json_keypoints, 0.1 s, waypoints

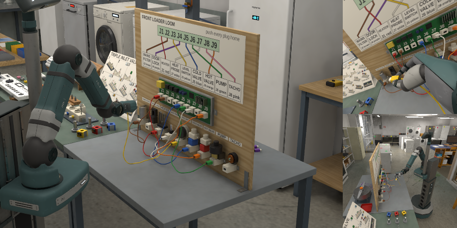R 59 662 251, -55 75 -38, 81 59 0, 4, tips 15 34 124, 15 61 125, 6 44 63. Base. Camera 1046 -1341 995, -34 88 -33, 93 36 -1
{"arm": {"points": [124.3, 572.9, 297.2, 48.9, 655.2, 251.5, 68.3, 669.4, 251.4], "thumb": [14.9, 33.5, 124.0], "index": [15.4, 60.9, 125.2], "middle": [6.4, 44.1, 63.4]}, "base": [0.0, 0.0, 0.000]}

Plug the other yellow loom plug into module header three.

{"arm": {"points": [123.9, 573.0, 297.7, 50.1, 656.4, 251.9, 66.2, 668.3, 251.9], "thumb": [16.2, 48.3, 119.2], "index": [17.5, 46.3, 120.1], "middle": [6.3, 44.1, 63.9]}, "base": [-20.1, 0.3, -0.037]}
